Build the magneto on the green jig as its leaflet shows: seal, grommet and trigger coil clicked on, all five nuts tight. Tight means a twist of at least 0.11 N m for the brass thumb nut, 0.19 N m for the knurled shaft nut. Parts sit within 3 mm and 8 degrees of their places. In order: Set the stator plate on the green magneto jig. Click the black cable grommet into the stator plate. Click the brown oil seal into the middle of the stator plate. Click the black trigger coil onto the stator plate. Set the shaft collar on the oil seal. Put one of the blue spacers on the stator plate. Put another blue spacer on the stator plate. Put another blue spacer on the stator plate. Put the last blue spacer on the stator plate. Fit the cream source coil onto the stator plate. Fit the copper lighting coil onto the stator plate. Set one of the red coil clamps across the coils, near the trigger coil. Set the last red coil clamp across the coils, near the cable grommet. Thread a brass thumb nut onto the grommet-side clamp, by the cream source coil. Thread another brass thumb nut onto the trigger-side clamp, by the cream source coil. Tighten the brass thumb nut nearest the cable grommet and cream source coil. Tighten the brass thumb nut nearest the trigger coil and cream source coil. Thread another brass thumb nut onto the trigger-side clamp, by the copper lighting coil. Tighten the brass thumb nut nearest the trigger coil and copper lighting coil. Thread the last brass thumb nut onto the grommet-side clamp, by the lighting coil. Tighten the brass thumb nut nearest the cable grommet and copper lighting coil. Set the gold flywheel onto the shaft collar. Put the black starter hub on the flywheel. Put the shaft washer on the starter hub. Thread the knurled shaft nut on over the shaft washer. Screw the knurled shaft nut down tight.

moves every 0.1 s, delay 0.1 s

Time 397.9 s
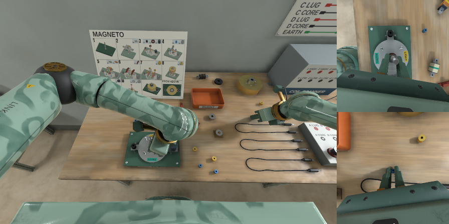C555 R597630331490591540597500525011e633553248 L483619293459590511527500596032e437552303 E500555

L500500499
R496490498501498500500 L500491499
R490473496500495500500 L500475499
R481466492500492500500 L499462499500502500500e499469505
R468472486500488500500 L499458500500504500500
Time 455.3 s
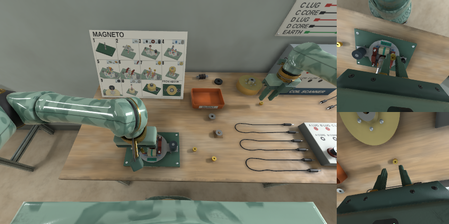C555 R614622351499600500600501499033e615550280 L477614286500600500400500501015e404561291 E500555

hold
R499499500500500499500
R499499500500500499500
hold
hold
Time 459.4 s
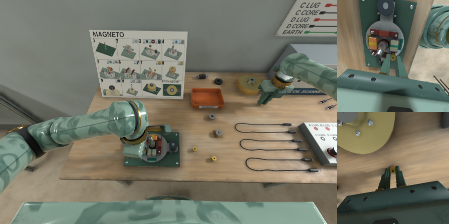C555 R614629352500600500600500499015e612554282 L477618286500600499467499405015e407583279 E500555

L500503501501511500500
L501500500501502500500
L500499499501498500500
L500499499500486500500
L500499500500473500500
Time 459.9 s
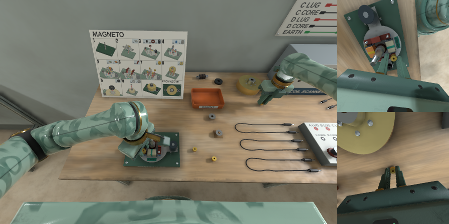C555 R614629352500600500600500499015e612554282 L477618286500600500454500411023e408583279 E500555

L500500500500467500500e498495503
L500501499500470499500
L500502499500481499500
L500503500500494500500
hold
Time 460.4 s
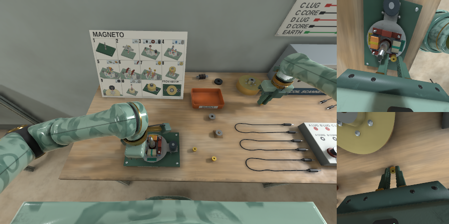C555 R614630352500600500600500499015e611554282 L477619286500600500499500400023e407582280 E500555

hold
L499500499
L499497499500497500500
L500497499500478500500
L500498499499457499500e498491507
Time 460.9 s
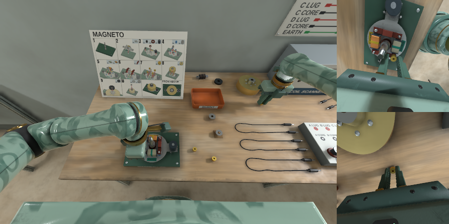C555 R614630352500600500600500499015e612554282 L477618286500600500506500400023e407580281 E500555

L500499500499448499500
L500499500500446500500e498490506
L500499500500446500500
L500500499500446499500
L500500499500447499500e498492505
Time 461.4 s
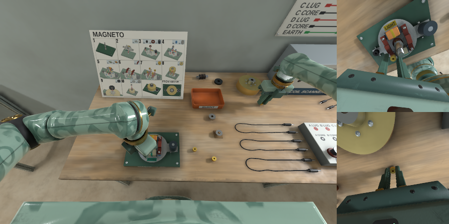C555 R614630352500600500600500499015e611554282 L477618286500600500587500451023e405574285 E500555

L500499500500447499500
L500499499499446499500
L500499499499446500500e500492505
L500500500500446500500
L500500499500446499500
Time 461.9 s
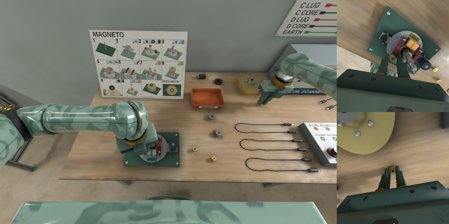C555 R614630352500600500600500499015e612554282 L477618286500600500586500551023e405569287 E500555

L500499499500447499500e499492504
L500499500499446500500
L500500500499447500500
L500500499500446499500e500494503
L500499499500447499500
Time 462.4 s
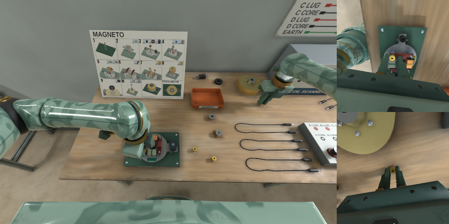C555 R614630352500600500600500499015e612554282 L477618286500600500500500600023e404565290 E500555

L500499499499447499500
L500500500499446500500e500494503
L500500500500446500500
L500499499500447500500
L500499499500447499500e500495502
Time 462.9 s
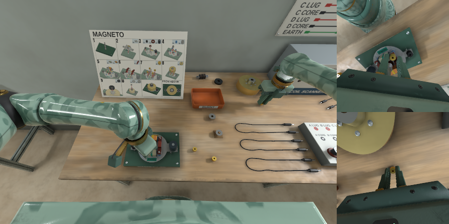C555 R614629352500600500600500499015e612554282 L477618286499600500414499551023e405560292 E500555

L500500500500446499500
L500501499499450499500
L500500499499470500500
L500500500500490500500
hold
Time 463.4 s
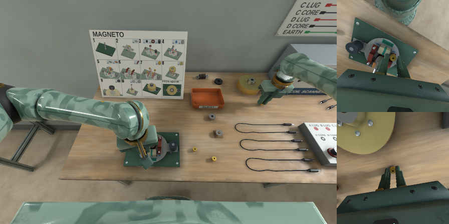C555 R614629352500600500600500499015e612554282 L477618286499600500403499474023e405558293 E500555

L500499499500500500477
hold
hold
hold
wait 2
L500500500500524500500
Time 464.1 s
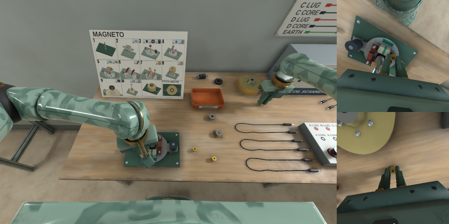C555 R614629352500600500600500499015e612554282 L477618286499600500404499474015e405558293 E500555

L500500500500547500500e499509496
L500500500500554500500
L500500500500554500500
L500500500501555500500e499508496
L500500500501555500500
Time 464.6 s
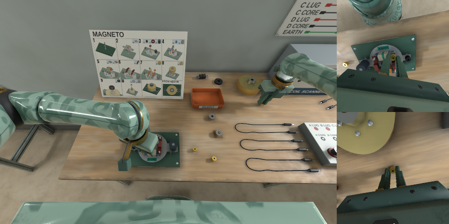C555 R614629352500600500600500499015e612554282 L477618286500600499419500558015e404562291 E500555

L499500500501554501500
L499500500501554501500e500508496
L499500500501554501500
L499500500501555501500
L499500501501554501500e500509496
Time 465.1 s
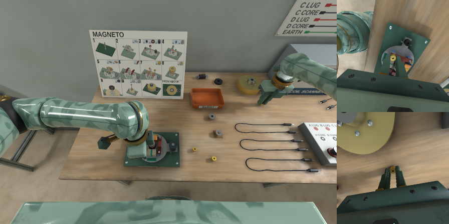C555 R614629352500600500600500499015e612554282 L477618286500600499510501599015e404566289 E500555

L499500501501555500500
L499500501501555500500
L499500502501554501500e501508496
L500500502501555501500
L500500502501554500500
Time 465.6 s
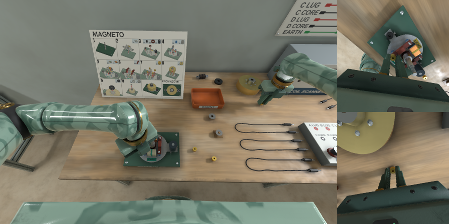C555 R614629352500600500600500499015e612554282 L477618286500600499592501540015e405570287 E500555

L500500502501554500500e501510494
L500500502501555500500
L500500502502554500500
L500500502502554500500e502511493
L500500502501555500500
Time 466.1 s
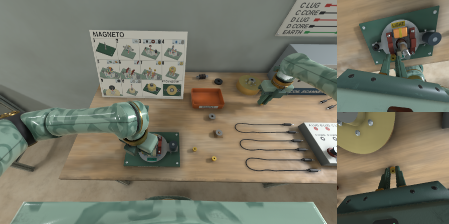C555 R614629352500600500600500499015e612554282 L477618286500600499580500440015e405576284 E500555

L500500502501555500500
L500500502501554500500e503511493
L500500502501554500500
L500500502501554500500e504512492
L500500502501551501510
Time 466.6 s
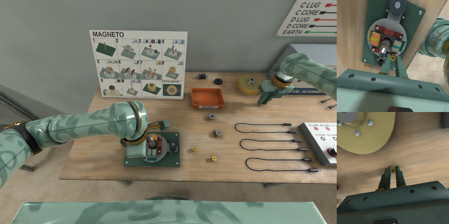C555 R614629352500600500600500499015e612554282 L477618286500600499488499401015e407581280 E500555

L500500501501532500508
hold
L500499499501501500500
L500499499501496500500
L501499500500477500500e499496503
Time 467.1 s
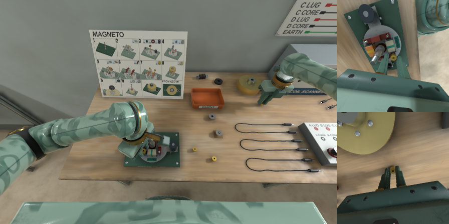C555 R614629352500600500600500499015e612554282 L477618286500600500451500413023e407582279 E500555

L500498500499456500500
L500498499500447499500e497489508
L500499499500445499500
L500500499500445499500e497490506
L500500500500446500500
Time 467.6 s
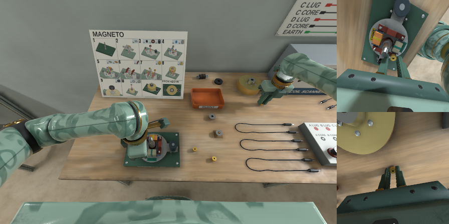C555 R614629352500600500600500499015e612553282 L477618286500600500536500407023e406577283 E500555

L500499500499445500500e498491506
L500499500500446499500
L500500499500446499500
L500500499500445499500e499491505
L500499499500445500500
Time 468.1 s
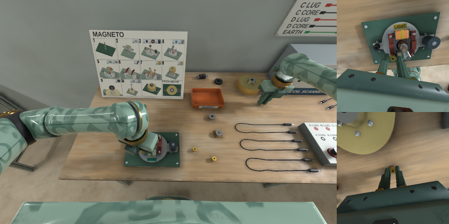C555 R614629352500600500600500499015e612554282 L477618286500600500599500486023e405571286 E500555

L500499499499446500500e500492504
L500499500499446499500
L500500499500446499500
L500500499500445500500
L500499500500445500500e500494504
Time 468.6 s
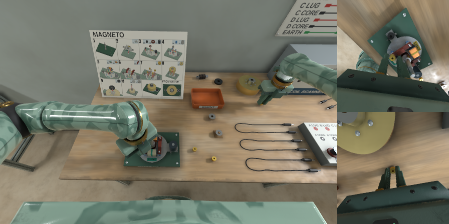C555 R614630352500600500600500499015e611554282 L477618286500600500561500579023e405566289 E500555

L500499500500446499500
L500500499499446499500
L500500499499446499500
L500499500500446500500e500494504
L500499500500445500500
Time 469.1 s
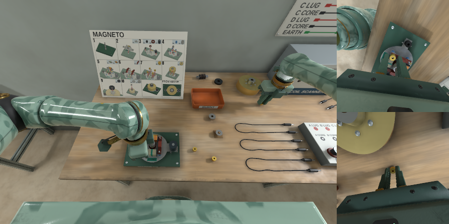C555 R614630352500600500600500499015e612554282 L477618286500600500461500592023e405563291 E500555

L500499499499445499500
L500499499499446499500
L500500499500446500500e501495502
L500500499500446500500
L500500500500449499477
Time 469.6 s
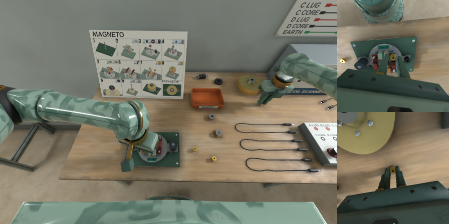C555 R614630352500600500600500499015e611554282 L477618286499600500401499512023e405559293 E500555

L500500500500468499500
hold
L500500500500499500500
hold
hold
L500500500500524500500e499506498
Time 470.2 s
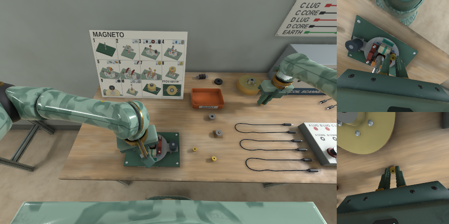C555 R614630352500600500600500499015e611554282 L477618286500600500404500473016e405557293 E500555

L500500500500547500500
L500500499500554500500
L500500499501554500500e500508496
L500500500501555500500
L500500500500555501500
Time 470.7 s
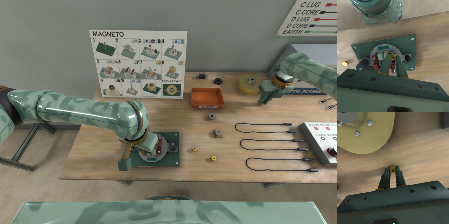C555 R614629352500600500600500499015e612554282 L477618286500600500418500557016e404561291 E500555

L499500500500555501500e501508497
L499500500501554501500
L499500500501554500500
L500500501501555500500e500509495
L500500501501554501500
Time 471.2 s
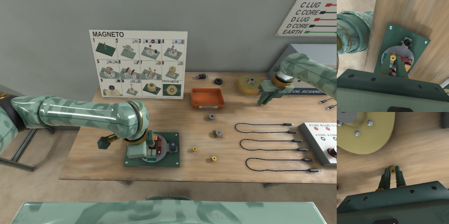C555 R614629352500600500600500499015e612553282 L477618286500600499510501600016e404565289 E500555

L499500501501555501500
L499500501501555500500e500509495
L499500501501554500500
L500500502501554500500
L500500502501554500500e501510494
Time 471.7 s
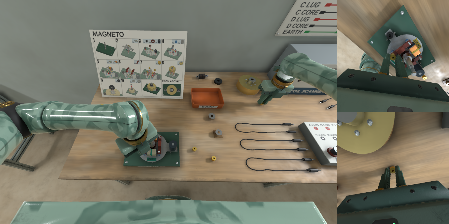C555 R614629352500600500600500499015e612554282 L477618286500600499591501541016e405569288 E500555

L500500502502555500500
L500500502502555500500
L500500502501554500500e501510494
L500500502501555500500
L500500502501555500500
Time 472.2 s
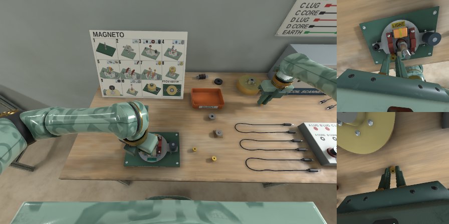C555 R614630352500600500600500499015e611554282 L477618286499600499581500441016e405575284 E500555

L500500502501555500500e502511494
L500500502501554500500
L500500502501555500500
L500500502501554500500e504512491
L500500502501550500510
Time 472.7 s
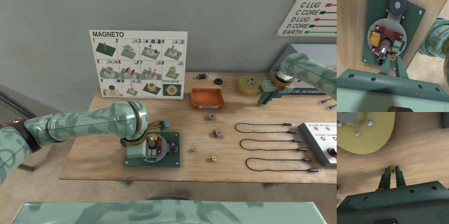C555 R614629352500600500600500499015e612553282 L477618286500600499487499401016e406580281 E500555

L500500501501531500507
L501500499501507500500
L501499499501478500500
L500498499500456499500e498492506
L500498500500447499500
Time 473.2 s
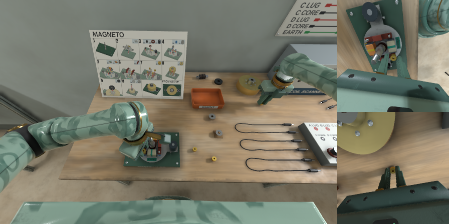C555 R614630352500600500600500499015e612554282 L477618286500600500474500403023e406580281 E500555

L500499500500445499500
L500500500499445499500e498490505
L500500499499445499500
L500499499500445500500e499491506
L500499499500445500500
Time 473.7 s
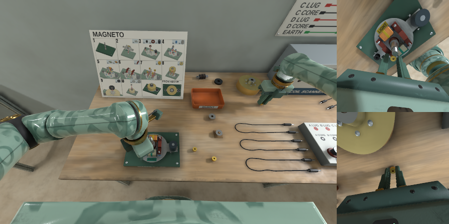C555 R614630352500600500600500499015e612554282 L477618286500600500572500430023e405574285 E500555

L500500499500446499500
L500500500500446499500e499492504
L500499499499445499500
L500499500499445500500
L500499500500445500500e500492505
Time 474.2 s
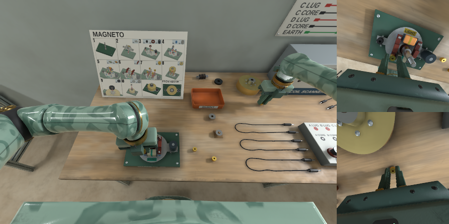C555 R614630352500600500600500499015e612554282 L477618286500600500596500528023e405568288 E500555

L500499499500446500500
L500500499500445499500
L500500500500445499500e499494503
L500499499499446500500
L500499499499445500500
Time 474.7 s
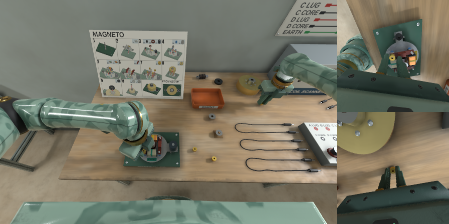C555 R614629352500600500600500499015e612554282 L477618286500600500523500597023e405564290 E500555

L500500500500445499500e500494502
L500500499500445499500
L500499499499445499500
L500499500499445500500e500494503
L500500500500446500500
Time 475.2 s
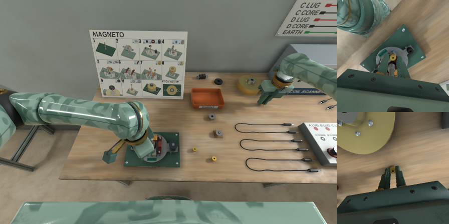C555 R614629352500600500600500499015e612554282 L477618286500600500426500567023e405560292 E500555

L500500499500446500500
L500500499500445499500
L500500499500449499478e499496501
L500500499500469499500
L500500500500489500500
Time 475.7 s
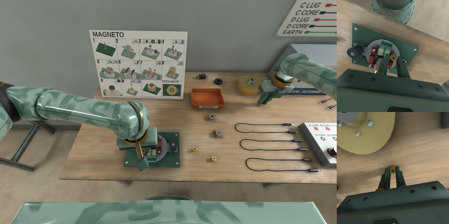C555 R614630352500600500600500499015e612554282 L477618286500600500403500477016e405557293 E500555

hold
hold
hold
L500500500500524500500
L500500500500547500500
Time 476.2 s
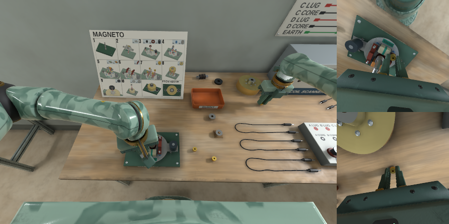C555 R614630352500600500600500499015e612554282 L477618286500600500401500487016e405557293 E500555

L500500500500553500500e499508497
L500500500501553500500
L500500500501553500500
L500500500501553501500e500508496
L500500500500552501500
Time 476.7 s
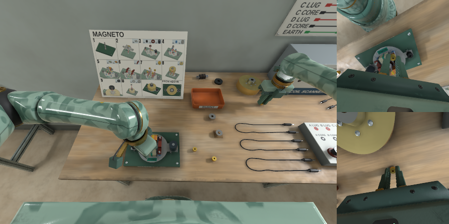C555 R614629352500600500600500499015e612554282 L477618286500600500437500578015e405561291 E500555

L500500500500553501500
L500500500501554500500e500508497
L500500501501553500500
L500500501501553500500
L499500501501553500500e500509495
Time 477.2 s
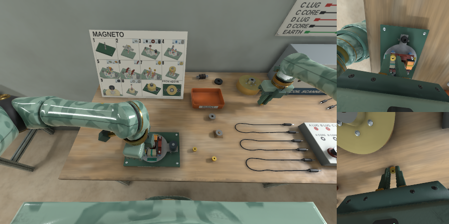C555 R614629352500600500600500499015e612554282 L477618286500600499534501594015e405565290 E500555

L499500501501552500500
L499500501501552500500
L500500501502554500500e501509495
L500500501502553500500
L500500501501553500500e501509495
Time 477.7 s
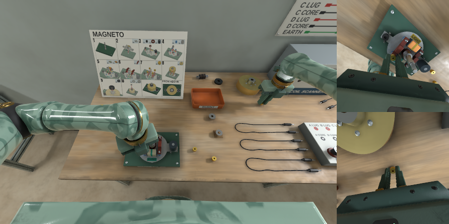C555 R614629352500600500600500499015e612554282 L477618286500600500596500529015e405569288 E500555

L500500500501553501500
L500500500501554500500e501510494
L500500500500553500500
L499500500500554501500e501510494
L499500500501554501500
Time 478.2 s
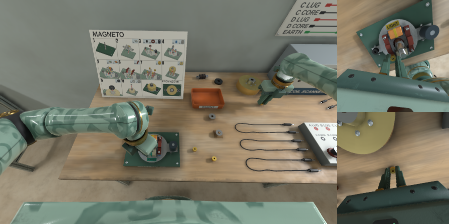C555 R614629352500600500600500499015e612554282 L477618286500600500568500427015e405574285 E500555

L499500501501554500500
L499500501500550500500e502509494
L499500501500531501500
L499500501501511501500
hold
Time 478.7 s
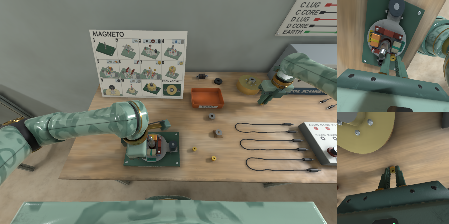C555 R614629352500600500600500499015e612554282 L477618286500600499506499400015e406578283 E500555

hold
L499500501501516500500
L499500501501530500500
L499500502501521501500
hold
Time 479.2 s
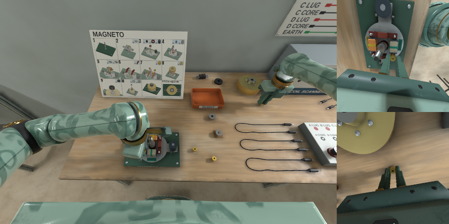C555 R614629352500600500600500499015e612554282 L477618286500600499478499402015e406579282 E500555

L499500502501502500500
hold
hold
L499500502501501500510
L499500502501500500509
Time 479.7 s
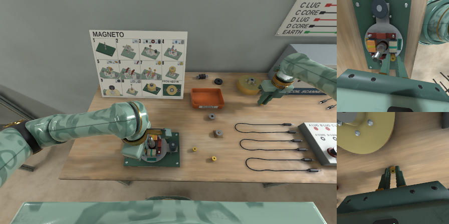C555 R614629352500600500600500499015e612554282 L477618286500600500476500403025e406579282 E500555

R498496499500499500500 L498498500500499500500
R494481496500494500500 L488486502500494499500e488490500
R487466493500488500500 L477475505500487498500e476480499
R474467486500482500500 L469478507500479497500e467479491
R463475480499478501500 L465486509500471496500e462484480
